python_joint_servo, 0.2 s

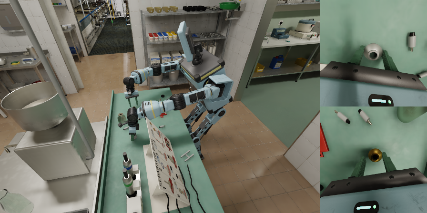R joints 117 -1 -90 33 103 -84 121, 661 -20 66, -2 24 -97, 100 4 -1, 48. L joints 119 14 -120 26 -62 72 0, 725 282 13, 13 -2 -99, -16 -99 0, 53. Torso joints 408. Base. Camera 728 1057 875, -21 -75 -62, -96 29 -2
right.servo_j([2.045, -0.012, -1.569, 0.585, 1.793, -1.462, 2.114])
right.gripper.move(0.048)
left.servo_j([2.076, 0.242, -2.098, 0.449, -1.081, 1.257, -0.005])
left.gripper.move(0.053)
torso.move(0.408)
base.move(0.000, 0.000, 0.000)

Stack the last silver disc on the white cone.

right.servo_j([2.046, -0.019, -1.569, 0.572, 1.793, -1.464, 2.108])
left.servo_j([2.067, 0.235, -2.100, 0.432, -1.083, 1.257, -0.011])
left.gripper.move(0.043)
